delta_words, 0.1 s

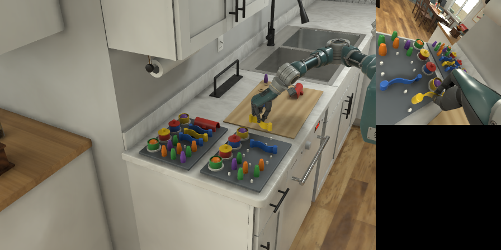R 259 852 1424, -5 100 0, -99 -5 -14, 0, tips 15 37 124, 17 51 125, 7 44 65, -10 42 58, -22 41 52. Base. Camera 955, -3 52 86, 100 5 0

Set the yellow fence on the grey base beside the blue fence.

R left 7 down 1 near 54 ccw 6 open 1t501508497i501497498m500500500r500500500l500500500
